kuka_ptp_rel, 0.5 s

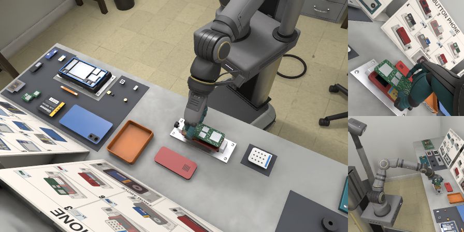R joints 94 -39 112 97 50 35 -19, 490 292 59, 0 0 -100, 93 36 0, 24, tips 13 14 91, 14 63 92, 5 37 53. Torso joints 468. Base. Camera 696 548 626, -28 -48 -83, -79 61 -9

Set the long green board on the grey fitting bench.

PTP_REL {A1 11.87, A2 -17.62, A3 4.26, A4 -28.79, A5 1.80, A6 9.19, A7 14.20}
GRIP(8.4)
SET_thumb({thumb_x 1.4, thumb_y 1.0, thumb_z -0.9})
